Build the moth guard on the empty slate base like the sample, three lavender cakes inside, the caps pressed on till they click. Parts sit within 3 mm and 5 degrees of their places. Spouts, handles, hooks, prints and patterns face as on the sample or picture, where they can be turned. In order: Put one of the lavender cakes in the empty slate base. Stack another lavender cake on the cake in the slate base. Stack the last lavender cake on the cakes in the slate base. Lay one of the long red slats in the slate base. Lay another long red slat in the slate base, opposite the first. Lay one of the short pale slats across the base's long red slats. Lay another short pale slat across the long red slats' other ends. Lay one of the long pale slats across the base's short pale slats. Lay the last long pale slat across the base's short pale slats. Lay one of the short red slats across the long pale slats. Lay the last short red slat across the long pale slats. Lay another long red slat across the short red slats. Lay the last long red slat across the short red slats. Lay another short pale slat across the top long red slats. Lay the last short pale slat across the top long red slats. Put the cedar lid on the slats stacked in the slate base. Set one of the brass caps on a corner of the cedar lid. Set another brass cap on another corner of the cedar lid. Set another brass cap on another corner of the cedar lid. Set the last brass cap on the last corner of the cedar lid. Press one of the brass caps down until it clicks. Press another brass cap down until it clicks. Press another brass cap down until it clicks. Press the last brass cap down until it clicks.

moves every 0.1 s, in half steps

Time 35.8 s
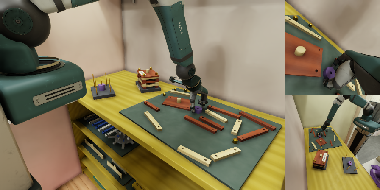C525 R565598425503600495585500552027t516517624i515575626m506544574e503468389

Rt500504500i500494500
Rt500504500i500494500
Rt499500500i500498500
Rt500504499i501495499
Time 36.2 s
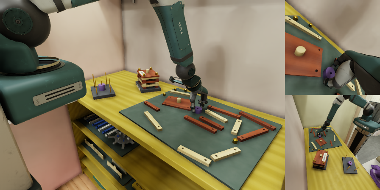C525 R565598425503600496585500552023t515519625i515570626m506544574e503468389

Rt500508499i501492498m500500497
Rt501509498i501492498
Rt501510498i501491498m500500497
Rm500500497
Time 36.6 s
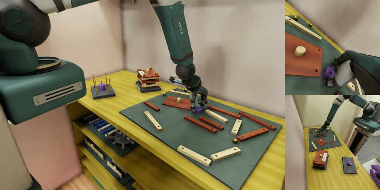C525 R565598425503600495585500552021t516521624i516569625m506544571e503468389

R500498500t500509499m500500497
R500484500m500500497
R500468500
R500450500m500500497
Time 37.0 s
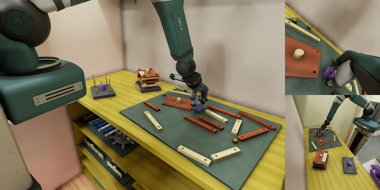C525 R565593425503600496585500552021t516521624i516569625m507544568e502465388

R498442499
R500452500
R500470500m500500497
hold
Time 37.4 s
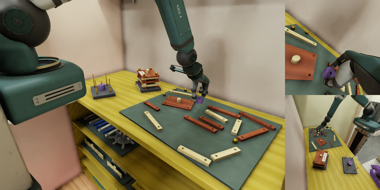C525 R565585425503600496585500552021t516521624i516569625m507544564e499458387

R500496500
hold
hold
R490498505500498500500
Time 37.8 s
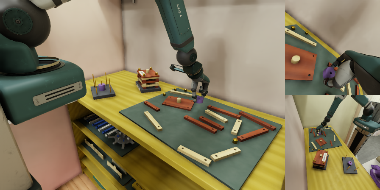C525 R565584425503600496585500553021t516521624i516569625m507544563e499458387

R476496512500496500500
R454490523500492500500
R436488533500488500500
R421484542500484500500
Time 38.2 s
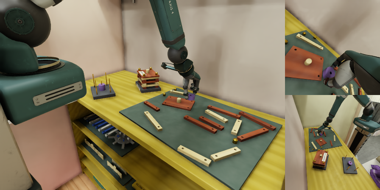C525 R554582430503600496581500558021t516521624i516569625m507544563e495454389

R411482547500482500500
R408482550500482500500
R405482551499482502500
R405482551499480502500
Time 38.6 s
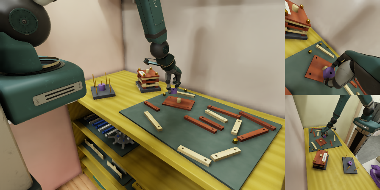C525 R534578439504600496572500569021t516521624i516569625m507544563e486447394

R405482551500480500500
R407482552500478500500
R405482551499478502500
R405482551499478502500
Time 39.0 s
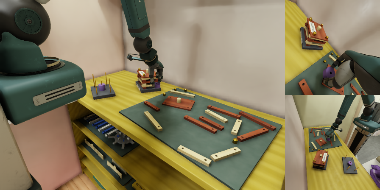C525 R515574449504600496560500580021t516521624i516569625m507544563e476442398

R405482551502478501500
R404482553502476501500
R402482552500476500500
R403482550499476502500
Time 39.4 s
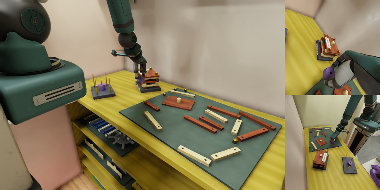C525 R495571459505600498545500589021t516521624i516569625m507544563e465438402

R403482550499476502500
R403482550500476500500
R403482550502476501500
R403486550502476501500
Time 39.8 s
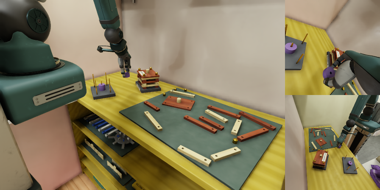C525 R475567469506600499529500596021t516521624i516569625m507544563e454435404

R402490552499476502500
R402496552499476502500
R403502550502478501500
R402506548502478501500
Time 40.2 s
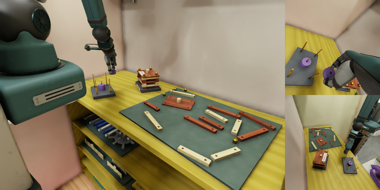C525 R455567479506600500512500599021t516521624i516569625m507544563e445436408

R405510546500478500500
R415520542500482500500
R430532535499486502500
R458542520500492500500
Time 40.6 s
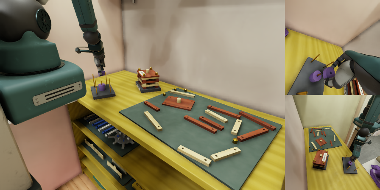C525 R439572487505600499499501600021t516521624i516569625m507544563e438441414

R482546508502496501500
R496536500
R498522499
R500510500
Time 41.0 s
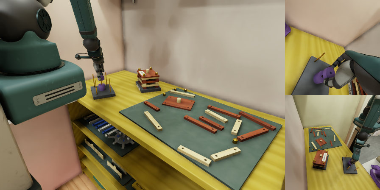C525 R438579487505600500499500600021t516521624i516569625m507544563e437447419

hold
hold
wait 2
R499504497
R499508497
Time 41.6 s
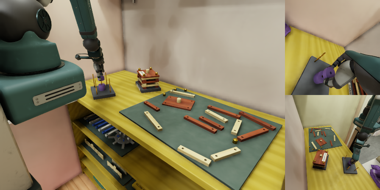C525 R438579487505600500499500600021t516521624i516569625m507544563e437447419

R498512499
R500512500
R500512500
R500508500
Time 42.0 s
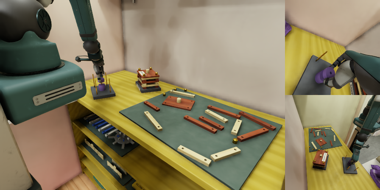C525 R438582487505600500499500600021t516521624i516569625m507544563e437449421

Rt501509498m500501499
hold
R501500498
hold
